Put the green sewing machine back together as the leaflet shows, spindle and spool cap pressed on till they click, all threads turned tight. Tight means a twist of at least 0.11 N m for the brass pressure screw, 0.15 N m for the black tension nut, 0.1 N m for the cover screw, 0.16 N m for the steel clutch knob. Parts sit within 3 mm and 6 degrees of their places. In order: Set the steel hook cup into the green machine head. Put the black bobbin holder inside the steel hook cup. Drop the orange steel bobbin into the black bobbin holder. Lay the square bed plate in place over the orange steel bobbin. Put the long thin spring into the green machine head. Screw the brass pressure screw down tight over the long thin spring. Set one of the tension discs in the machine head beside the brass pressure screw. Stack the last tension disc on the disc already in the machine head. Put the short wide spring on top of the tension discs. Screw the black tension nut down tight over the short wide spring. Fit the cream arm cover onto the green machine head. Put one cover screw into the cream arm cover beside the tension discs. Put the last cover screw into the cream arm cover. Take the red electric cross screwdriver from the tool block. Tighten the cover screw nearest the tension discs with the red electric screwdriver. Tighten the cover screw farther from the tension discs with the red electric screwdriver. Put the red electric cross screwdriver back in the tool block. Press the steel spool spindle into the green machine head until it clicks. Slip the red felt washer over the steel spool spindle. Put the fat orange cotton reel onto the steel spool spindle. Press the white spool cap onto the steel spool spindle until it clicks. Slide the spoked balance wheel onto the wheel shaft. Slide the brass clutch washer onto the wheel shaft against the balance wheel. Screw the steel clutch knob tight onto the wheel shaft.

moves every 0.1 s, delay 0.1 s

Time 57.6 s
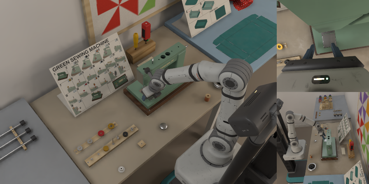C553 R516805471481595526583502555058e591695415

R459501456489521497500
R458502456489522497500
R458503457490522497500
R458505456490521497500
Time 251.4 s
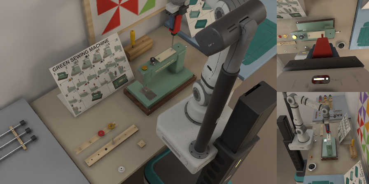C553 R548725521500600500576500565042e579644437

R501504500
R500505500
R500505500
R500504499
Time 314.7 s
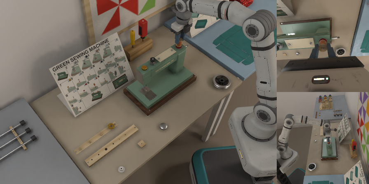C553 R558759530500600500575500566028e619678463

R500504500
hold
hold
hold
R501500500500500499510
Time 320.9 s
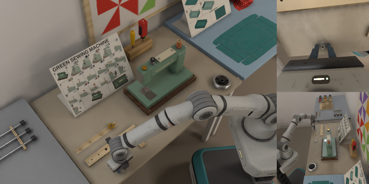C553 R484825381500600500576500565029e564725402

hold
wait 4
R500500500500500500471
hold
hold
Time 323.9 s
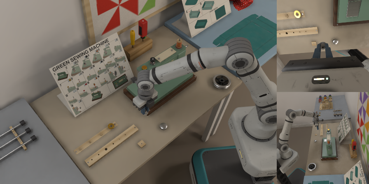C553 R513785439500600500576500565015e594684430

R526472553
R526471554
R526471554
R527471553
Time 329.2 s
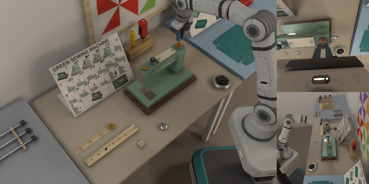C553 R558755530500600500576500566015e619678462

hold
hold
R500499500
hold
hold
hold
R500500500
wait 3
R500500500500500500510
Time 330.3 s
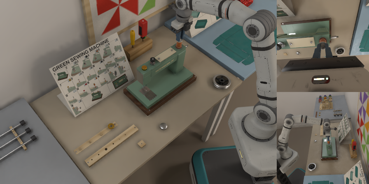C553 R558755530500600500576500566015e619678462

hold
hold
hold
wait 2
R500491500500500500521
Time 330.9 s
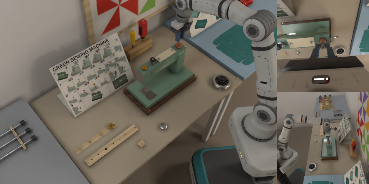C553 R558755530500600500576500566025e619678462

R501483500
R503481499
R506485498
R514488495
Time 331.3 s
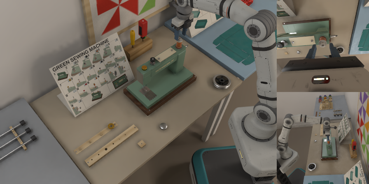C553 R559750530500600500576500566046e620677462

R523492493
R535502491
R543514490
R547528491
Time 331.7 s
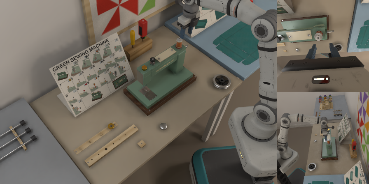C553 R567747527500600500576500566046e626674457

R546538493
R542546496
R540550498
R538552499
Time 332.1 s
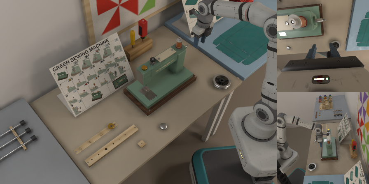C553 R586762524500600500576500566046e634670453

R537553499
R536554499
R536554499
R536553498500500500500
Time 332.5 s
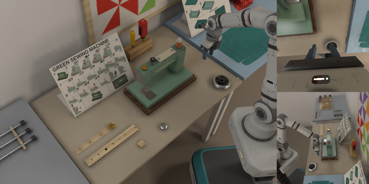C553 R601784524500600500576500565046e636671457

R536551498
R531543498
R523533499
R514521499
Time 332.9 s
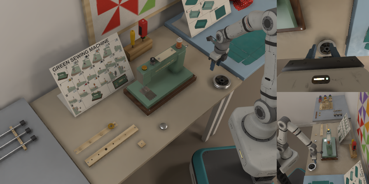C553 R615804524500600500576500565046e636675467

R508512499
R504505499
hold
hold
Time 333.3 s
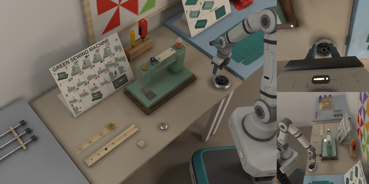C553 R619811523500600500576500566046e637677471

hold
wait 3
R503504496
R508509492
R513515486
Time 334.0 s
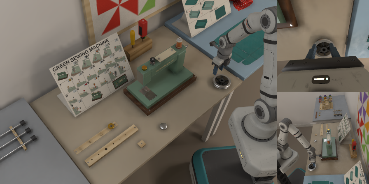C553 R620812522500600500576500566046e637677471

R515518483
R514521484500500501500
R511520488
R506516494
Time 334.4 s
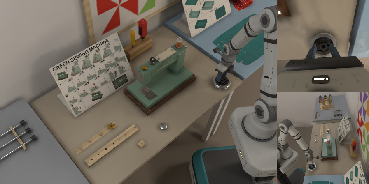C553 R625819516499600500576500565046e638678474

R502510497
hold
hold
hold
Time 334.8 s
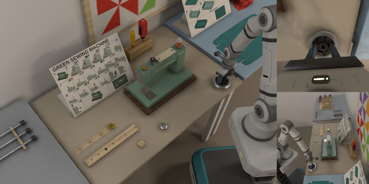C553 R627823515499600500576501565046e637680477

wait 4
R500500500500500500460
R500500500500500500460
R500500500500500500460
R500500500500500500460
hold
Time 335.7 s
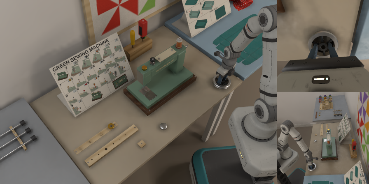C553 R627823515499600500576500565033e637680477

hold
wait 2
R500494500
R500488500499500501500
R498480503496500505500
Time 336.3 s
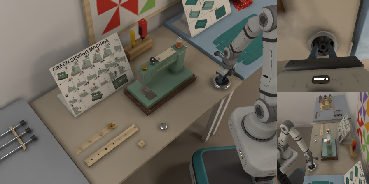C553 R627822515499600500576501566032e638680477

R494475507491500510500
R485468514486501516500
R476465521482501521500
R469464527481500524500
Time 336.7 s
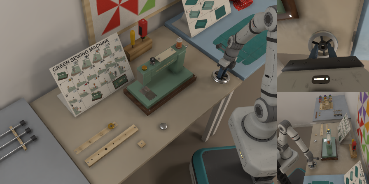C553 R623812518483597485574522563032e642678475

R467467530480500525500
R465467531480500524500
R465467531480500524500
R465467531480500524500
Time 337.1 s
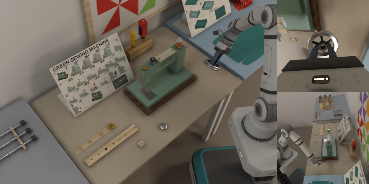C553 R609799530454579460560561552032e644686487

R465467531480501524500
R465467530480501524500
R465468527480500524500
R464472522479500524500
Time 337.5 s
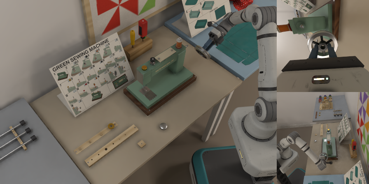C553 R595786542433547442535588531032e643700502

R463476517480500524500
R468483508483501520500
R475489501487501515500
R484494497491500510500
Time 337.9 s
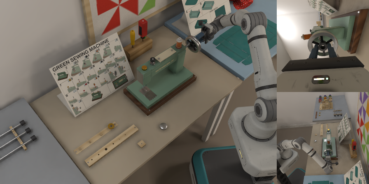C553 R581779548425510435508599507032e638715512

R491497497495500506500
R496498498497500503500
hold
hold
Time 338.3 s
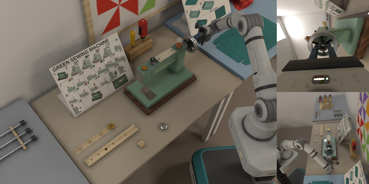C553 R578778547424501435500600501032e635719514

R501498500500500501500
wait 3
R499498499
R497498498
R496498497
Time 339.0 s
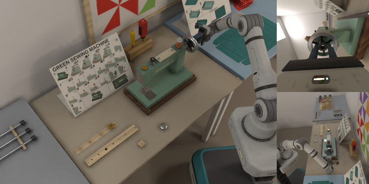C553 R578778547424501435500600501032e635719514

R496498496
R496498496
R496498495
R496498496
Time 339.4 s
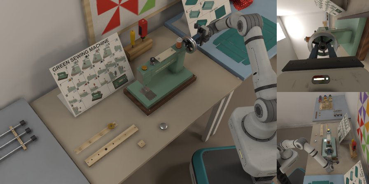C553 R576778545424501435500600501032e634718513

R497497496
R498497497499500501500
R498498497
R497498497
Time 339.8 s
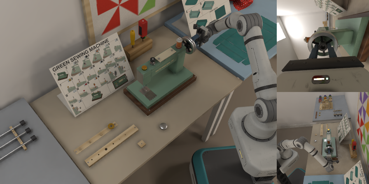C553 R575778544424501435500600501032e633718513

R496498496
R495498496
R495498496499500501500
R496498496
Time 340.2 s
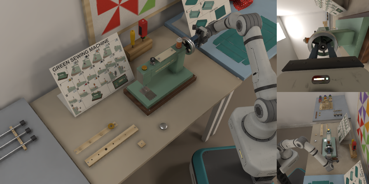C553 R573778543424500435500600501032e632717512

R496498495
R496498495
R495498496
R496498496
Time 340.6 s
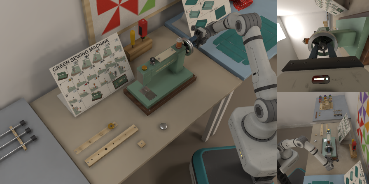C553 R571778541424500435500600500032e631716511

R497498496
R497497497
R498498498
R499498498
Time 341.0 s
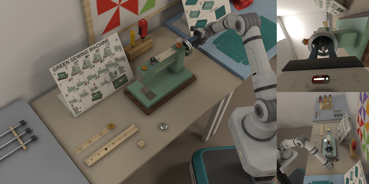C553 R570778540424500435500600500032e631716511

hold
hold
R500498500
hold
R500499500500500500512
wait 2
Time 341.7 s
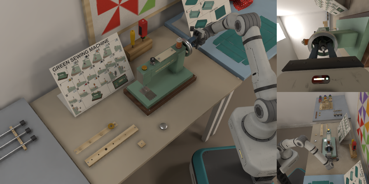C553 R569778539424500435500600500032e630716511

hold
hold
hold
hold
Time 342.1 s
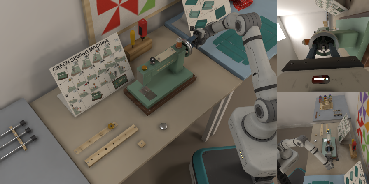C553 R569777539424500435500600500044e630716511

hold
R509500508500500500503
R519500515
R523500516
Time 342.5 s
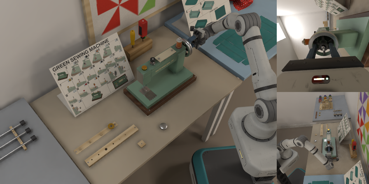C553 R570777540424500435500600500044e631716511

R520500510500499499500
R519500499500498497500
R522502487500497496500
R524502468500495494500
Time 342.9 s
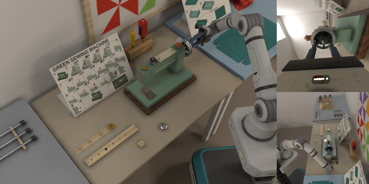C553 R579778544425501434502600500047e636718513

R523504452500494491500
R518504441500493487500
R513505435501492485500
R504506433502492484500
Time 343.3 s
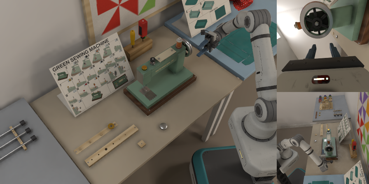C553 R588779527430510429514599500047e639706506

R497506433502492483500
R489506434503493481500
R483507436504494480500
R476508438505495479500
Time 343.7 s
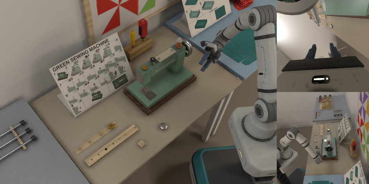C553 R587782501442527423536593505047e635692492

R469508442506496479500
R462509447507497478500
R456509451508499478500
R450510457509501478500
